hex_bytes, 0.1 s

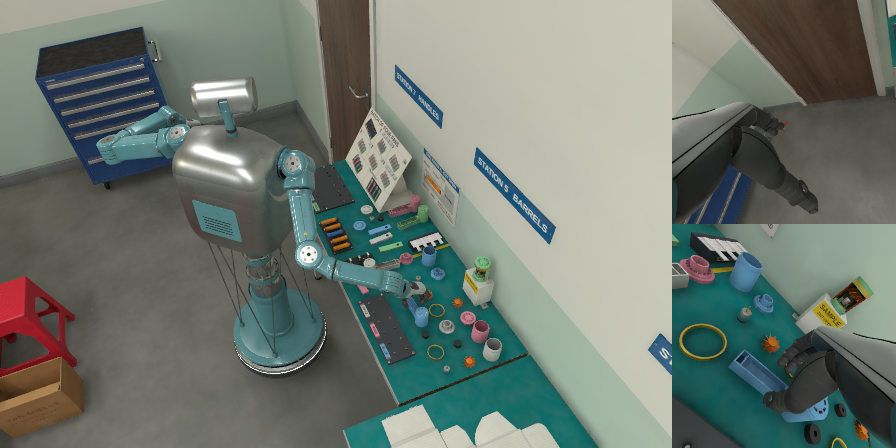R 175 1489 1046, 0 100 0, 92 0 39, 41, tips 15 19 124, 21 75 125, 4 75 125. L -726 1291 1851, 0 100 0, -40 0 -92, 96, tips 15 12 123, 21 -106 124, 4 -106 125. Base. Camera 1536, -5 71 70, 100 7 0

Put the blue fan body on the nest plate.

7FF80A85680080080090F800800800800800800800800800800800800800800800000800800800800800800800800800800800800
